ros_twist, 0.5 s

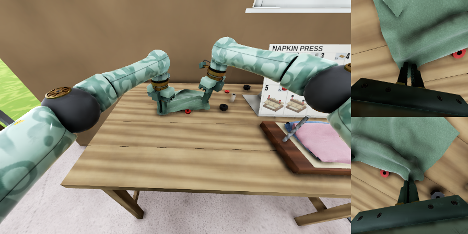R 705 -167 50, 7 12 -99, 64 -77 -5, 2. L 689 35 15, -1 -1 -100, -53 -85 1, 10. Base. Head -3 41. Camera 248 -4 358, 75 -4 -66, -5 -100 0

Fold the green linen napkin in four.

right_twist: {linear: {x: 0.000, y: -0.001, z: 0.000}, angular: {x: 0.00, y: 0.00, z: 0.01}}
right_gripper: {position: 0.002}
left_twist: {linear: {x: 0.002, y: 0.002, z: 0.046}, angular: {x: 0.00, y: -0.01, z: 0.00}}
left_gripper: {position: 0.046}
cmd_vel: {linear: {x: 0.000, y: 0.000}, angular: {z: 0.000}}
head: {pan: 0.00, tilt: 0.00}
